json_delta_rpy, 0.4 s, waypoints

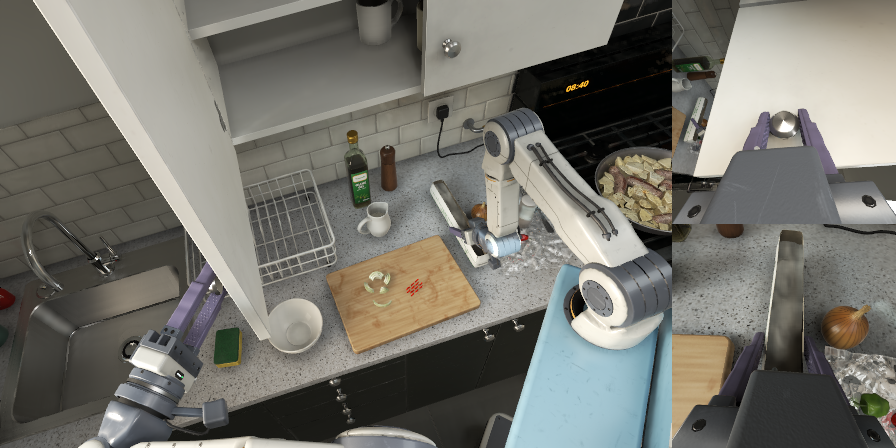R 616 -489 36, 53 -52 -67, -71 -71 0, 47. L 779 153 616, 18 -98 0, 0 0 100, 33. Camera 441 303 1088, 39 -49 -78, -86 -49 -13

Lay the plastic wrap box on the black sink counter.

{"right": {"position": {"x": -0.2, "y": 0.3, "z": -3.9}, "rotation": {"roll": -0.1, "pitch": -0.1, "yaw": 0.0}, "grip": 0.52}, "left": {"position": {"x": 0.1, "y": 0.0, "z": -0.2}, "rotation": {"roll": 0.0, "pitch": 0.0, "yaw": 0.1}, "grip": 0.34}}
